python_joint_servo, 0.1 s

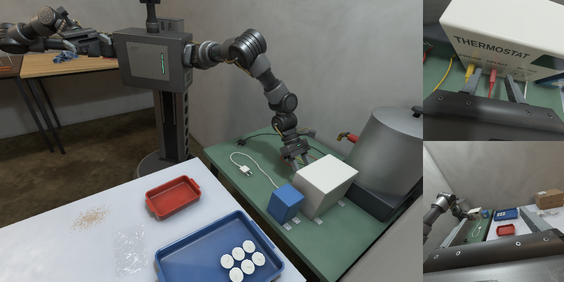R joints 98 45 -59 144 -44 -27 -44, 440 -43 429, 52 85 -7, 84 -53 -10, 110. L joints 116 34 131 92 27 -26 9, 463 781 59, 50 51 -70, 72 -69 0, 52. Torso joints 630. Base. Camera 1118 541 604, -80 -16 -58, -23 97 5
right.servo_j([1.709, 0.784, -1.024, 2.507, -0.772, -0.477, -0.770])
right.gripper.move(0.110)
left.servo_j([2.023, 0.596, 2.282, 1.601, 0.478, -0.448, 0.148])
left.gripper.move(0.052)
torso.move(0.630)
base.move(0.000, 0.000, 0.000)

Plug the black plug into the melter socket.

right.servo_j([1.709, 0.786, -1.024, 2.508, -0.771, -0.477, -0.770])
left.servo_j([2.063, 0.578, 2.246, 1.652, 0.505, -0.456, 0.121])
